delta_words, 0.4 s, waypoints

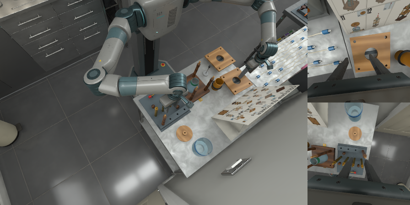R 107 840 326, 1 100 0, -83 1 -56, 46. L 675 1028 662, 0 100 0, -87 0 -49, 83. Base. Camera 1901, 2 92 39, 100 -2 0

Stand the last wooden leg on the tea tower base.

R left 24 down 23 near 23 tipaway 0 L right 1 down 1 away 1 B501501500
